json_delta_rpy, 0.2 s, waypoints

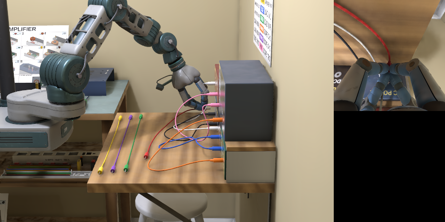R 617 244 48, 50 2 -86, 58 74 36, 6, tips 0 -15 155, 13 0 155, 0 10 153, -9 0 153. Base. Camera 567 -1697 604, -4 96 -29, 100 3 -2

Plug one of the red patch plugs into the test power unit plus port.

{"arm": {"position": {"x": 5.4, "y": -0.1, "z": -0.1}, "rotation": {"roll": 0.0, "pitch": 0.0, "yaw": 1.2}, "grip": 0.00, "thumb": {"thumb_x": 0.0, "thumb_y": 7.1, "thumb_z": -3.4}, "index": {"index_x": -13.3, "index_y": 0.0, "index_z": -7.4}, "middle": {"middle_x": 0.0, "middle_y": -9.8, "middle_z": -5.7}, "ring": {"ring_x": 9.2, "ring_y": 0.0, "ring_z": -5.8}}}
